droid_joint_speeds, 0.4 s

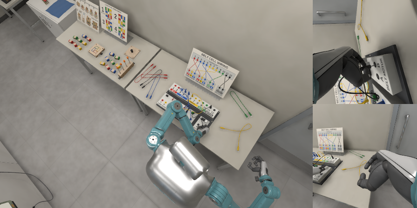R joints -4 47 42 131 89 -82 39, 378 -322 1062, 6 70 -71, 100 -8 1, 9, tips 18 30 106, 18 64 108, 7 43 74. L joints 91 15 -121 124 14 -98 61, 444 78 890, 53 53 -66, -71 70 0, 1, tips 18 -35 106, 18 -57 108, 6 -45 63. Torso joints 299. Base. Camera -9 -46 2387, 23 34 -91, 63 -77 -13

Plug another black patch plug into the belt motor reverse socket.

[0.00, 0.00, 0.00, 0.00, 0.00, 0.00, 0.00, 0.91, 0.000, 0.000, 0.000, 0.000, 0.000, 0.000, 0.000, 0.000, 0.000, -0.04, -0.01, -0.02, -0.04, -0.04, 0.02, 0.01, 1.00, 0.000, 0.000, 0.000, 0.000, 0.000, 0.000, 0.000, 0.000, 0.000, 0.000, 0.000, 0.000, 0.000]
